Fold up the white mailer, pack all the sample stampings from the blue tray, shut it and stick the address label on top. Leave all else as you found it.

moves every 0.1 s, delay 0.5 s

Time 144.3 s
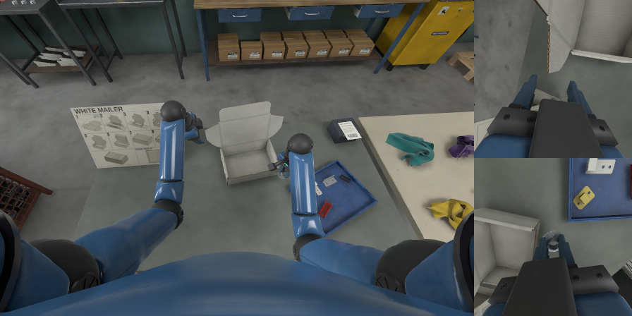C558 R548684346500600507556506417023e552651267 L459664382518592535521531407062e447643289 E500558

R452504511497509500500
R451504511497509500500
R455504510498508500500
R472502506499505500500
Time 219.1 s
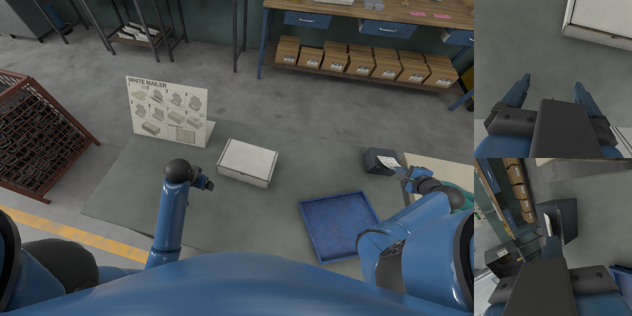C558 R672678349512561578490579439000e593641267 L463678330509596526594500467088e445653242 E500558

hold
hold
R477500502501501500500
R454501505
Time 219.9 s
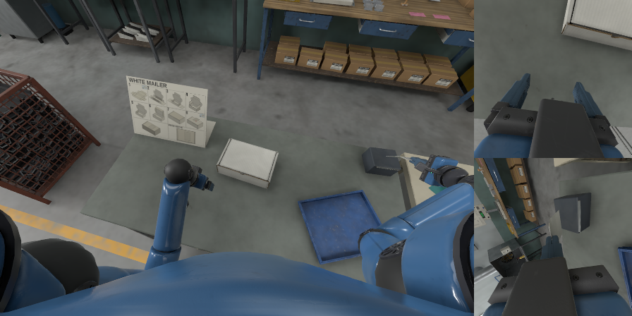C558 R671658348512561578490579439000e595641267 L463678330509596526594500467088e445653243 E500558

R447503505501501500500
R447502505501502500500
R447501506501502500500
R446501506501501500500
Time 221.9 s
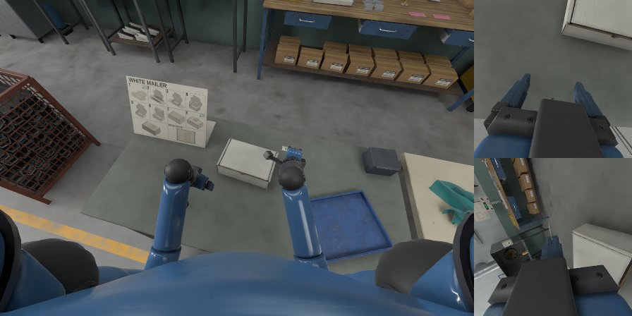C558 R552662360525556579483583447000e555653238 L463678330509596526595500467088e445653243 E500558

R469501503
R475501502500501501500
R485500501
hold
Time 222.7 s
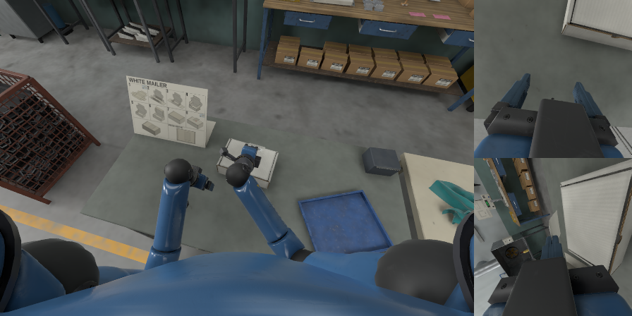C558 R516663364529554579481584449000e546653255 L463678330509596526594500467088e445653243 E500558

R501530504
R500532500500499500500
R499527495
R497525491
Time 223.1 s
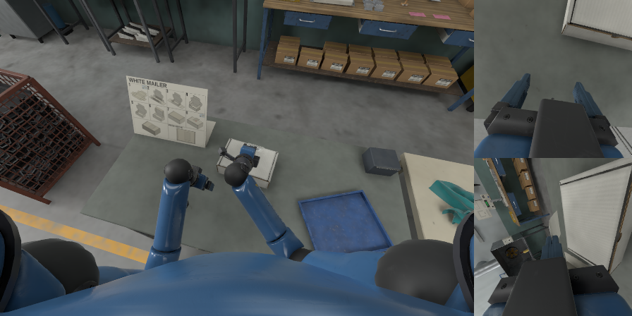C558 R516663364529554579481584449000e546653256 L463678330509596526594500467088e445653243 E500558

R496524490
R496522490
R498519491
R498516494
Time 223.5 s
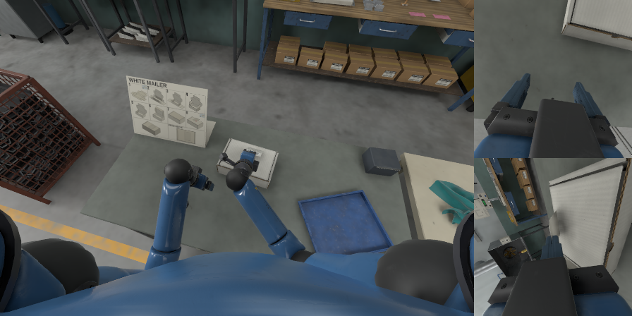C558 R516674364528554579482584449000e547653254 L463678330509596526594500467088e445653242 E500558

R498513496
R499507497
hold
hold
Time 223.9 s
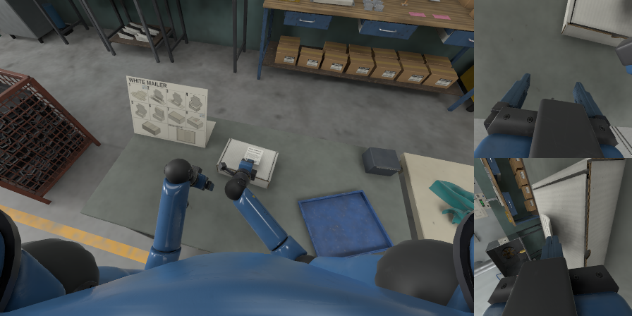C558 R515685360528554579482584449000e549653252 L463678330509596526594500467088e445653243 E500558

hold
R500500499498500500514
R500499499498500500511
R500499499
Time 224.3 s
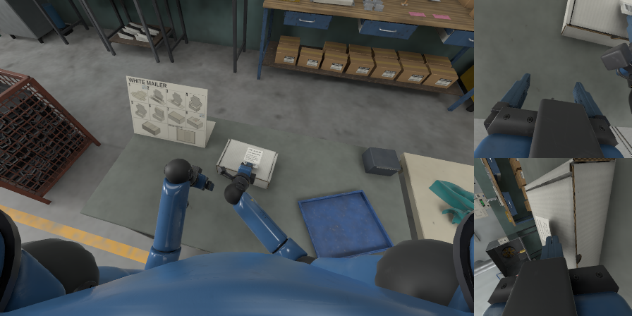C558 R514688359528553580482585450001e549653251 L463678330509596526594500467088e445653243 E500558

R499498498
R497494490
R495490483499500501504
R496488486494500503500
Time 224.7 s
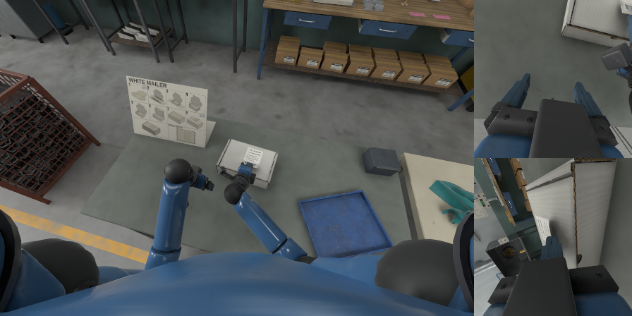C558 R514688359528553580482585450000e549653251 L463678330509596526594500467088e445653242 E500558

R498489494488500504507
R499490500484500505500
R500491503483500506514
R501496506483500506500
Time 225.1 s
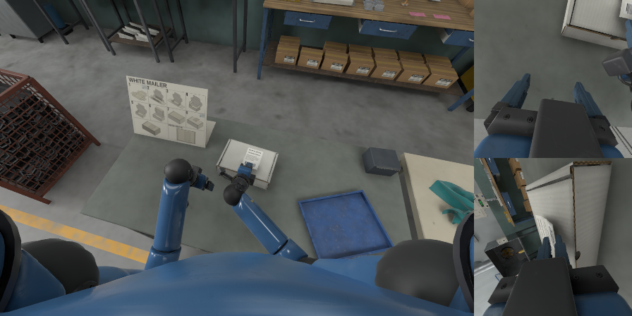C558 R513687355528555579482584448012e550653250 L463678330509596526594500467088e445653242 E500558

R503501509484500505522
R504504511485500505500
R505506512486501505516
R505507513486501505500
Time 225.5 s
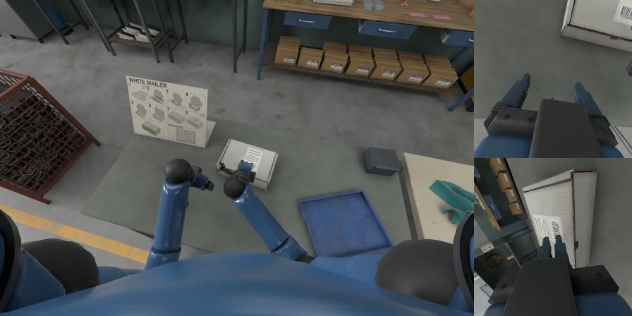C558 R512682353524568570478574436012e549653252 L463678330509596526594500467088e445653243 E500558

R504506513486500505507
R504505513485500505500
R505506513485500505508
R505506512486500505500
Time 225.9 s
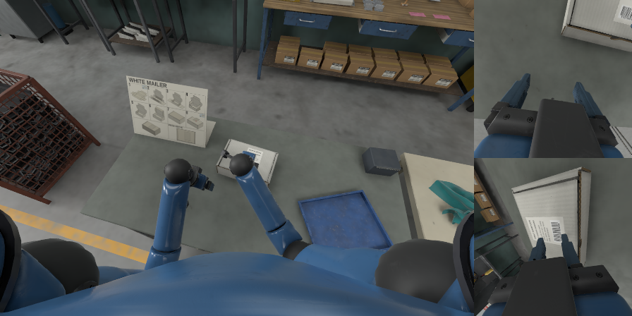C558 R513683357517586549472551419040e544652261 L463678330509596526594500467088e445653243 E500558

R504505511487500505500
R502507507489500505500
R501510502491500503500
R500511500492500502500
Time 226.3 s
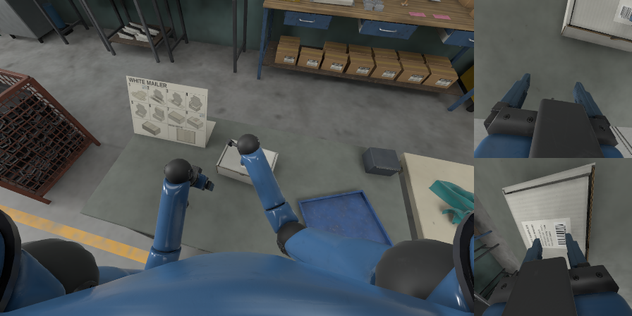C558 R515686363510595528468530410055e541648273 L463678330509596526594500467088e445653242 E500558

R500509500494500503500
R500506500496500502500
hold
hold
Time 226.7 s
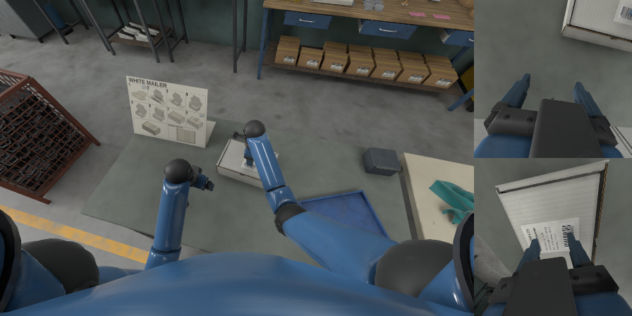C558 R517689367503599510467510406057e540643285 L463678330509596526594500467088e445653242 E500558

hold
R498492493504500499507
R496480486508500497514
R495471484509500497500
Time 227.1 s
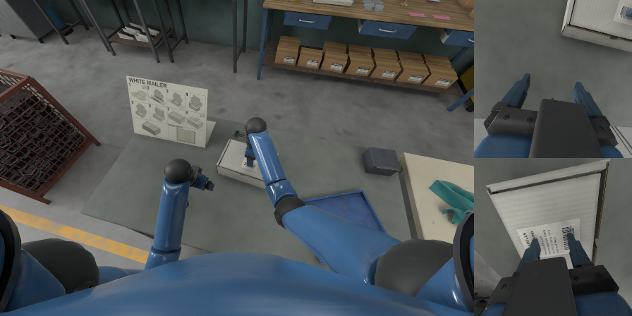C558 R517691368501600502467502406057e540641291 L463678330509596526594500467088e445653243 E500558

R496470482510500497515
R501472475511500496500
R508474468512500495508
R512474465513500495500
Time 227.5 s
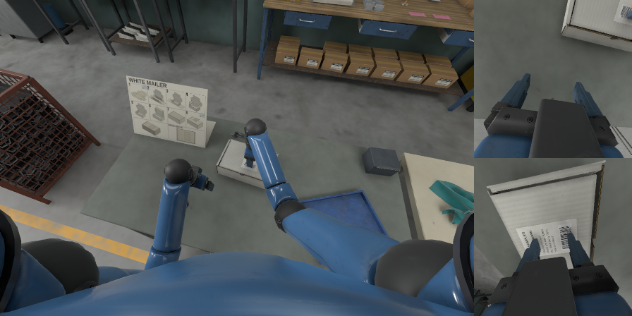C558 R516689365502600506467507406057e540642287 L463678330509596526594500467088e445653242 E500558

R512474464513500495508
R512474463512500495500
R511475466511501495500
R507485479507501497500
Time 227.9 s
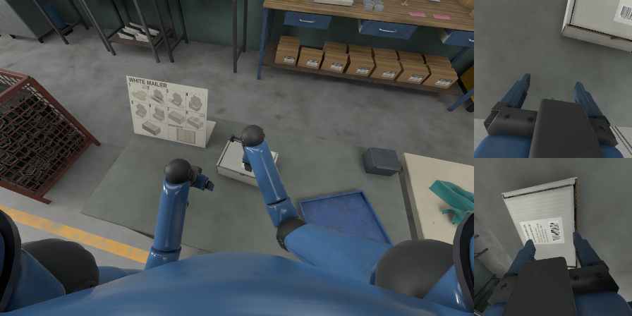C558 R516676356507597522468524408084e541647276 L463678330509596526594500467088e445653243 E500558

R503495493503500499500
hold
hold
hold
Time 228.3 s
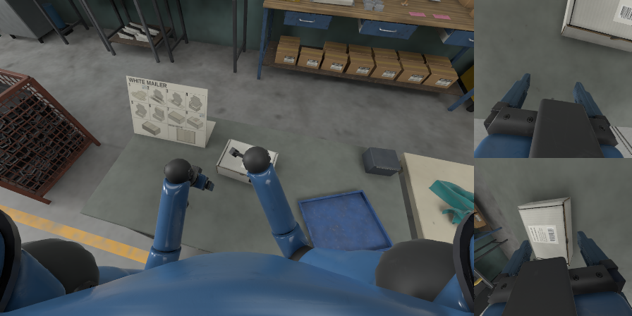C558 R521665340514590540470543415094e546652259 L463678330509596526594500467088e445653243 E500558

hold
B500503500
B502510498
B505521496
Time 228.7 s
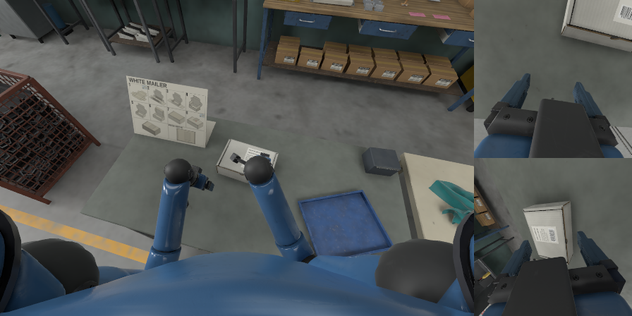C558 R522662337515588545471547417094e549653253 L463678330509596526594500467088e445653243 E500558

B507532495
B509541494
B511549492
B512555491
